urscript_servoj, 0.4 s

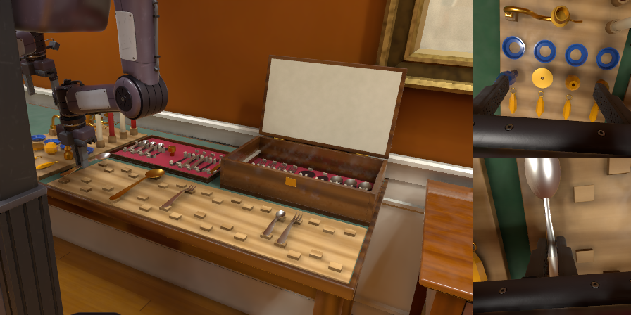R joints 2 4 -80 86 22 -80 58, 206 112 44, 12 1 -99, 0 -100 -1, 12. L joints -27 -4 18 131 37 -97 -52, 295 364 205, 14 5 -99, 3 -100 -5, 110. Torso joints 918. Base. Camera -552 -771 495, 84 41 -36, 45 -89 5
servoj([0.0421, 0.0760, -1.3918, 1.5008, 0.3811, -1.3919, 1.0126]) # right
rq_move(228) # right
servoj([-0.4638, -0.0654, 0.3096, 2.2839, 0.6502, -1.6937, -0.9145]) # left
rq_move(0) # left
set_torso([0.918])
set_base([0.000, 0.000, 0.0000])

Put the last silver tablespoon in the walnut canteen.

servoj([-0.0099, 0.3020, -1.2869, 1.8176, 0.3692, -1.3882, 0.9368]) # right
rq_move(234) # right
servoj([-0.4647, -0.0654, 0.3091, 2.2845, 0.6503, -1.6932, -0.9141]) # left
